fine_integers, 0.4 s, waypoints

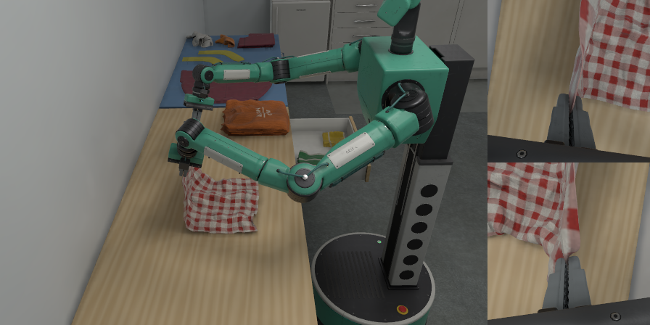R 795 -96 1046, 22 36 -91, 89 31 33, 2. L 798 226 1046, 24 -31 -92, -97 0 -26, 2. Base. Camera 548 1412 1896, 3 -82 -57, -100 -2 -3
79536,-9572,104568,-17078,-25268,-6658,216,79833,22584,104613,20994,-21961,6209,207,0,0,0

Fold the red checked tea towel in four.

75097,-9692,102312,-16938,-25748,-6721,0,75497,22510,102240,21071,-22206,6788,262,15,-3,0
